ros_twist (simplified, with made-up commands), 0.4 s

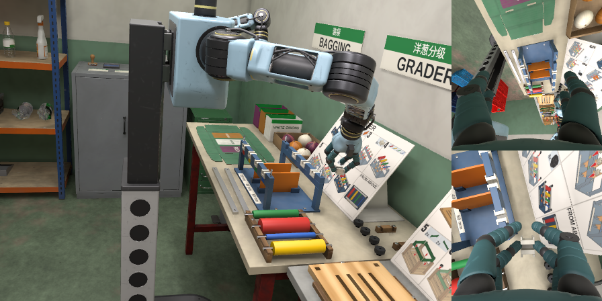R 499 -81 172, 12 42 -90, 98 -22 3, 14, tips 19 -15 131, 19 15 131, -19 18 131, -19 -16 131. L 334 369 361, -8 -38 -92, 98 -21 0, 112, tips 19 66 131, 19 -66 131, -19 -66 131, -19 66 131. Base. Camera -126 -1148 620, 22 91 -35, 98 -20 10

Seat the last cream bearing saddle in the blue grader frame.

right_twist: {linear: {x: -0.046, y: 0.246, z: 0.082}, angular: {x: 0.06, y: -0.12, z: 0.18}}
right_gripper: {position: 0.015}
right_thumb: {thumb_x: 0.000, thumb_y: 0.000, thumb_z: 0.000}
right_index: {index_x: 0.000, index_y: 0.000, index_z: 0.000}
right_middle: {middle_x: 0.000, middle_y: -0.005, middle_z: 0.000}
right_ring: {ring_x: 0.000, ring_y: 0.000, ring_z: 0.000}
left_twist: {linear: {x: 0.000, y: 0.001, z: 0.000}, angular: {x: 0.00, y: 0.00, z: 0.00}}
left_gripper: {position: 0.112}
left_thumb: {thumb_x: 0.000, thumb_y: 0.000, thumb_z: 0.000}
left_index: {index_x: 0.000, index_y: 0.000, index_z: 0.000}
left_middle: {middle_x: 0.000, middle_y: 0.000, middle_z: 0.000}
left_ring: {ring_x: 0.000, ring_y: 0.000, ring_z: 0.000}
cmd_vel: {linear: {x: 0.000, y: 0.000}, angular: {z: 0.000}}
